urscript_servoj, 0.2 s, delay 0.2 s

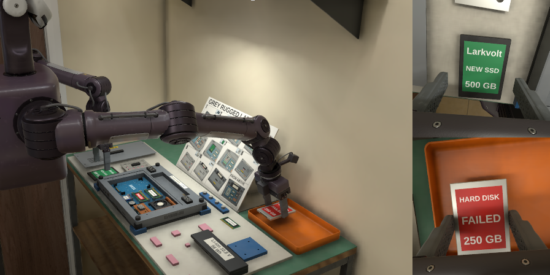R joints 92 12 -126 35 -54 22 -59, 725 -223 833, 26 2 -97, 8 -100 0, 69. L joints 101 81 -114 131 -79 -8 -34, 327 312 846, 0 0 -100, 13 -99 0, 84. Torso joints 684. Base. Camera -70 -1274 1564, 43 83 -36, 89 -46 1
servoj([1.5990, 0.2138, -2.1983, 0.6195, -0.9382, 0.3902, -1.0379]) # right
rq_move(95) # right
servoj([1.7643, 1.4183, -1.9940, 2.2846, -1.3713, -0.1333, -0.5887]) # left
rq_move(61) # left
set_torso([0.684])
set_base([0.000, 0.000, 0.0000])

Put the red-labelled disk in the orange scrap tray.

servoj([1.5321, 0.1833, -2.2145, 0.5515, -0.8928, 0.3967, -1.0384]) # right
rq_move(119) # right
servoj([1.7312, 1.3692, -2.0996, 2.2238, -1.2474, -0.1997, -0.6309]) # left
set_torso([0.685])
set_base([0.000, 0.000, -0.0002])
